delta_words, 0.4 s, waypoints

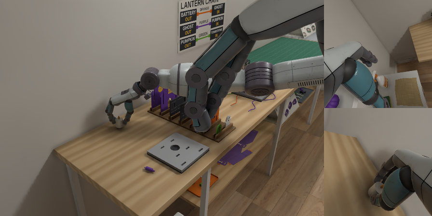R -210 626 1067, -18 98 3, -98 -18 3, 28, tips 22 32 153, 30 80 154, 6 81 154. L 113 143 240, 0 100 0, 94 0 -34, 119, tips 21 14 152, 30 -130 154, 6 -130 154. Base. Camera 667, -1 47 88, 100 2 0

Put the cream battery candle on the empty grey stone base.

R right 36 up 42 near 27 cw 6 tipright 1 close 15t501519495i499489497m500493498 L right 0 B500500500
